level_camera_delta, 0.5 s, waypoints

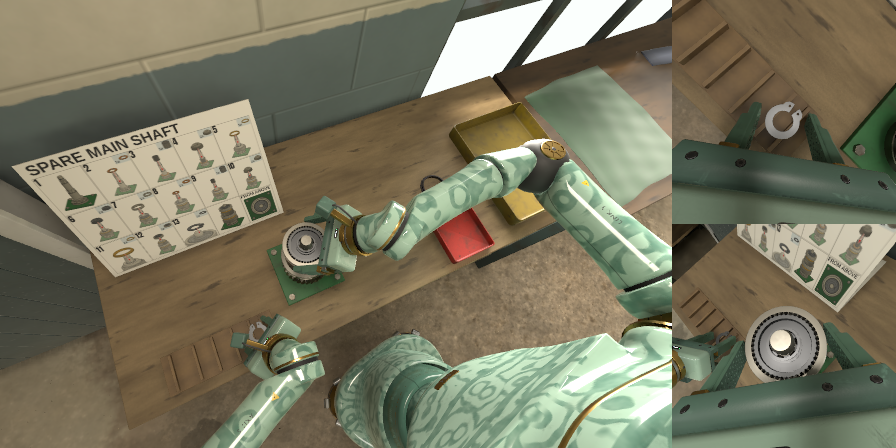R -1 602 192, -65 75 11, 16 -1 99, 94. L -103 753 29, -46 84 28, 52 0 85, 55. Base. Camera 783, 9 93 36, 100 -10 0

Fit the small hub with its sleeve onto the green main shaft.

R500502500500499500511 L500504500500500500460 B500499500
